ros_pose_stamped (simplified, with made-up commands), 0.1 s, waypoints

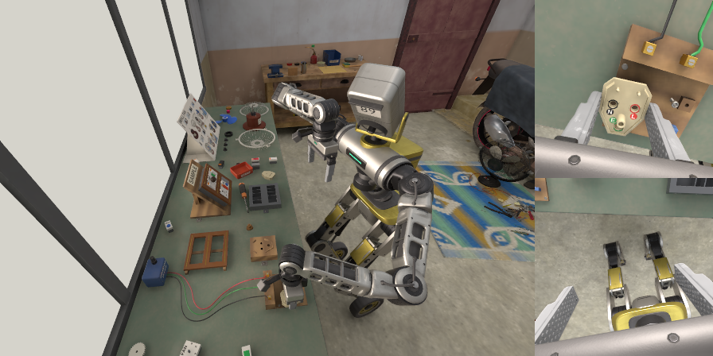R 279 23 300, 0 0 -100, 0 -100 0, 110. L 499 281 43, 0 -1 -100, -20 -98 1, 50. Base. Camera 651 597 808, -23 -74 -63, -94 34 -5
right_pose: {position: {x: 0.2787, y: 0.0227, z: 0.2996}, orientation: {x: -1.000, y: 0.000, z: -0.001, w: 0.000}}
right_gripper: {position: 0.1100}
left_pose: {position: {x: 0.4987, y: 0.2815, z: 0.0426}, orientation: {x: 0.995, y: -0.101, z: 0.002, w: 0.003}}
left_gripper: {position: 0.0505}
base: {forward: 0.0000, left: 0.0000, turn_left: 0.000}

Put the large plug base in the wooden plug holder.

right_pose: {position: {x: 0.2785, y: 0.0224, z: 0.2995}, orientation: {x: -1.000, y: 0.000, z: -0.001, w: 0.000}}
left_pose: {position: {x: 0.5054, y: 0.2120, z: 0.0691}, orientation: {x: 0.995, y: -0.101, z: 0.000, w: 0.000}}
left_gripper: {position: 0.0406}
